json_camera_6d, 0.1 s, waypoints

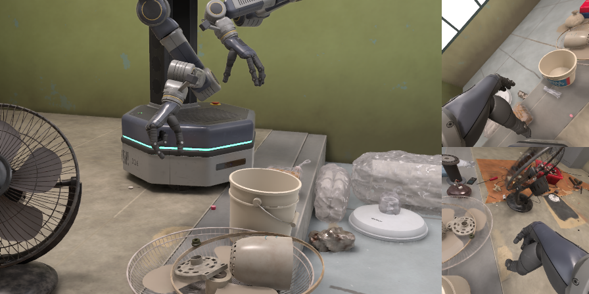R -139 13 1331, 29 96 2, -83 26 -49, 26, tips 15 18 124, 15 73 125, 6 44 74, -10 40 66, -21 39 59. L 65 -211 1546, -2 97 25, -85 -15 51, 96, tips 15 12 123, 21 -106 124, 4 -106 125, -13 -107 122, -28 -104 102. Camera 606, 1 -97 -26
{"right": {"position": [-0.139, 0.013, 1.331], "rotation": [0.472, -0.129, -0.872, -0.831, 0.265, -0.489], "gripper": 0.026, "thumb": [0.015, 0.018, 0.124], "index": [0.015, 0.073, 0.125], "middle": [0.006, 0.044, 0.074], "ring": [-0.010, 0.040, 0.066], "little": [-0.021, 0.039, 0.059]}, "left": {"position": [0.065, -0.211, 1.546], "rotation": [-0.527, 0.201, -0.826, -0.849, -0.150, 0.506], "gripper": 0.096, "thumb": [0.015, 0.012, 0.123], "index": [0.021, -0.106, 0.124], "middle": [0.004, -0.106, 0.125], "ring": [-0.013, -0.107, 0.122], "little": [-0.028, -0.104, 0.102]}}

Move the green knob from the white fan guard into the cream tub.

{"right": {"position": [-0.123, 0.040, 1.301], "rotation": [0.548, -0.237, -0.802, -0.751, 0.283, -0.597], "gripper": 0.027, "thumb": [0.015, 0.018, 0.124], "index": [0.015, 0.075, 0.125], "middle": [0.006, 0.044, 0.074], "ring": [-0.010, 0.040, 0.065], "little": [-0.021, 0.039, 0.060]}, "left": {"position": [0.065, -0.211, 1.546], "rotation": [-0.527, 0.202, -0.825, -0.850, -0.149, 0.506], "gripper": 0.096, "thumb": [0.015, 0.012, 0.123], "index": [0.021, -0.106, 0.124], "middle": [0.004, -0.106, 0.125], "ring": [-0.013, -0.107, 0.122], "little": [-0.028, -0.104, 0.102]}}
